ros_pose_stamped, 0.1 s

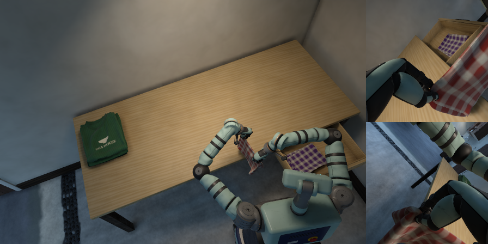R 387 76 997, 0 2 -100, -11 99 2, 0, tips 11 24 104, 17 35 103, 4 36 104. L 547 95 997, 0 -2 -100, -17 99 -2, 1, tips 12 -25 104, 18 -38 104, 4 -38 105. Base. Camera -101 446 2394, 51 0 -86, -16 -98 -9
right_pose: {position: {x: 0.3868, y: 0.0764, z: 0.9970}, orientation: {x: 0.056, y: -0.998, z: -0.010, w: 0.001}}
right_gripper: {position: 0.0000}
right_thumb: {thumb_x: 0.0114, thumb_y: 0.0238, thumb_z: 0.1039}
right_index: {index_x: 0.0174, index_y: 0.0350, index_z: 0.1028}
right_middle: {middle_x: 0.0036, middle_y: 0.0362, middle_z: 0.1043}
left_pose: {position: {x: 0.5467, y: 0.0947, z: 0.9974}, orientation: {x: -0.084, y: 0.996, z: -0.009, w: 0.002}}
left_gripper: {position: 0.0007}
left_thumb: {thumb_x: 0.0123, thumb_y: -0.0249, thumb_z: 0.1042}
left_index: {index_x: 0.0178, index_y: -0.0384, index_z: 0.1042}
left_middle: {middle_x: 0.0036, middle_y: -0.0378, middle_z: 0.1050}
base: {forward: 0.0000, left: 0.0000, turn_left: 0.000}

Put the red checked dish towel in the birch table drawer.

right_pose: {position: {x: 0.3878, y: 0.0811, z: 0.9963}, orientation: {x: 0.056, y: -0.998, z: -0.008, w: 0.001}}
right_thumb: {thumb_x: 0.0166, thumb_y: 0.0538, thumb_z: 0.0913}
right_index: {index_x: 0.0142, index_y: 0.0203, index_z: 0.0937}
right_middle: {middle_x: 0.0047, middle_y: 0.0276, middle_z: 0.0990}
left_pose: {position: {x: 0.5479, y: 0.0995, z: 0.9965}, orientation: {x: -0.084, y: 0.996, z: -0.010, w: 0.001}}
left_gripper: {position: 0.0000}
left_thumb: {thumb_x: 0.0159, thumb_y: -0.0566, thumb_z: 0.0901}
left_index: {index_x: 0.0147, index_y: -0.0189, index_z: 0.0929}
left_middle: {middle_x: 0.0046, middle_y: -0.0278, middle_z: 0.0996}
base: {forward: -0.0005, left: -0.0191, turn_left: 0.000}
